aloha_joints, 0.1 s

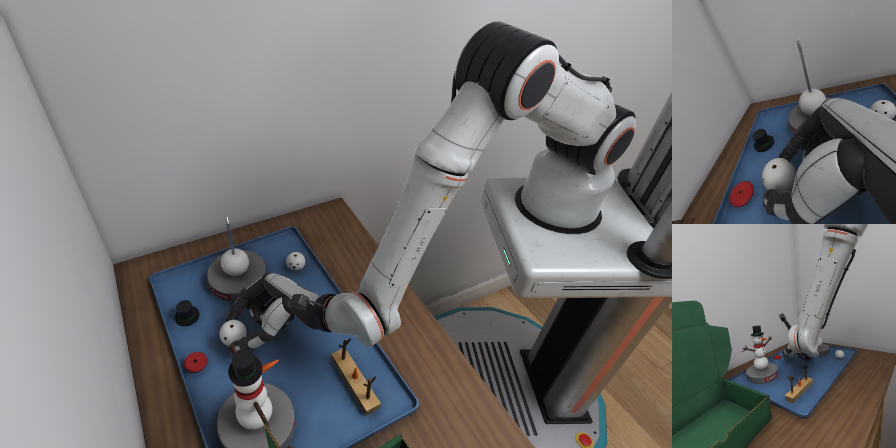R joints -34 52 106 92 -61 56, 715 205 52, 76 21 -62, 27 -96 0, 26, tips 21 33 177, 22 99 178, 9 61 95, -14 57 85, -30 57 77. Torso joints 583. Base. Camera 544 743 814, -2 -74 -67, -100 2 1
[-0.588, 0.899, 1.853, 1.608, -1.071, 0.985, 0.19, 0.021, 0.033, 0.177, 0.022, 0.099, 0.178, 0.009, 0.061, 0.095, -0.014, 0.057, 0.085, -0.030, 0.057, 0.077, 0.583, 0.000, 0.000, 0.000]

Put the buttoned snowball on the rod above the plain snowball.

[-0.539, 0.788, 1.940, 1.491, -1.012, 0.989, 0.08, 0.022, 0.051, 0.173, 0.024, 0.082, 0.174, 0.009, 0.062, 0.092, -0.014, 0.058, 0.082, -0.030, 0.058, 0.074, 0.583, 0.000, 0.000, 0.000]
